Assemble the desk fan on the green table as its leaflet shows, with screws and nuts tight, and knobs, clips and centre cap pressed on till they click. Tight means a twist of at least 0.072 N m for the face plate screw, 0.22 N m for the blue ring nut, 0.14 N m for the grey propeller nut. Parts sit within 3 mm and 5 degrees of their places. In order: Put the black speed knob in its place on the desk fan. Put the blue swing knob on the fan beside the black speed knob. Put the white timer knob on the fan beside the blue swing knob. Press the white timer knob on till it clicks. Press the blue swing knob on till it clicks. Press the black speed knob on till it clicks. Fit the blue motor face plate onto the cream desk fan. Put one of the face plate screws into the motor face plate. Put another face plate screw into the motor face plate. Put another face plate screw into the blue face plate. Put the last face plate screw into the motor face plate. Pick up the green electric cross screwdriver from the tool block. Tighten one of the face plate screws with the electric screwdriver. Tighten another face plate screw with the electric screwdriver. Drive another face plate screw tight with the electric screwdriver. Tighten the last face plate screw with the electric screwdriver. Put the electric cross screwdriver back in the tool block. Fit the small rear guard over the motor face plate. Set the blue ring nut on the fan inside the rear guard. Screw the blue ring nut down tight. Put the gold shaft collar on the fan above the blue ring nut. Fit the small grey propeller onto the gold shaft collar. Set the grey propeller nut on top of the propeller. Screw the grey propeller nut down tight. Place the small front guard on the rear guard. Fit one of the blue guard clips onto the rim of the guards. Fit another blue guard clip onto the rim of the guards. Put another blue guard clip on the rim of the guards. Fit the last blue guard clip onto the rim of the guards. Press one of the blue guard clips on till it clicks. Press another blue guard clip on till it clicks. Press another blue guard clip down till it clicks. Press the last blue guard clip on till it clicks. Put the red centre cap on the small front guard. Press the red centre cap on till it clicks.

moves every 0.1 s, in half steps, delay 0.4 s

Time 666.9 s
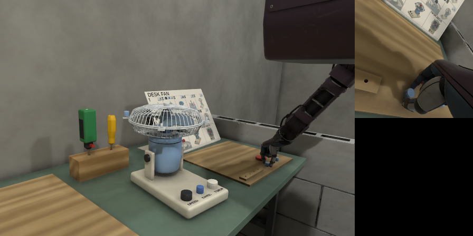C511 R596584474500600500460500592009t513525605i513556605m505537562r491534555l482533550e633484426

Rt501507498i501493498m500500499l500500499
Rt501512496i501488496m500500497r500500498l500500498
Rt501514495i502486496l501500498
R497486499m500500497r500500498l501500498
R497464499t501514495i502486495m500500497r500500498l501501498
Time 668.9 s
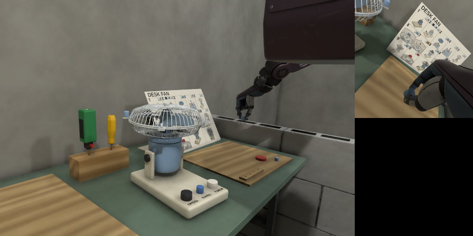C511 R562533462500600500431500572003t513529604i513551605m505537553r492535548l482535543e637458430

R412422452500472500500e443458529
R410442441498468501500e435460530
R409462428500466500500e428466531
R410488416500466500500e419480530
R415510408500466500500
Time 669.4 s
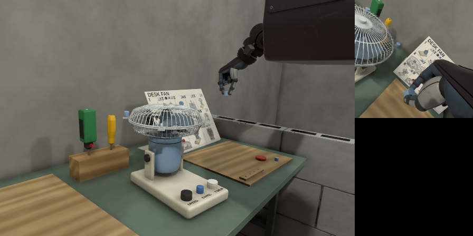C511 R543512454500600500418500557003t513529604i513551605m505538552r492536547l482535543e628450436

R420526404498468501500
R424534404498468501500
R426538403498468501500
R426540403500468500500e396526512
R427540405501468502500e395528503
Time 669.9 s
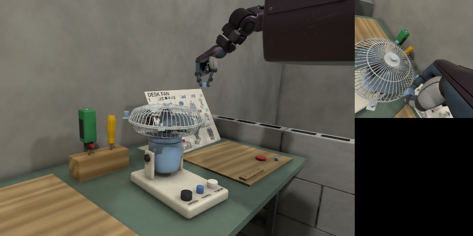C511 R523509435501600500405500533003t513529604i513551605m505538552r492536547l482535543e608446443

R430538406501470502500e394528495
R435534414499472503500
R445528426498476501500
R459528446500482500500
R474530465500488500500
